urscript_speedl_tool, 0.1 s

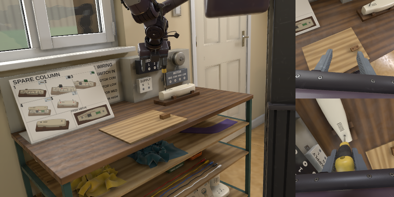R 74 196 1486, 0 100 1, 35 1 -94, 33. L 1 155 1081, -12 75 65, 98 0 18, 55. Base. Camera 1182, -2 26 97, 100 8 0

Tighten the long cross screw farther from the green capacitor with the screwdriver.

speedl(in_tool([-0.004, 0.003, 0.009, -0.02, 0.00, 0.34]), a=5) # right
rq_move(254) # right
speedl(in_tool([0.000, 0.000, 0.000, 0.00, 0.00, 0.00]), a=5) # left
rq_move(129) # left
set_base([0.000, 0.000, 0.00])
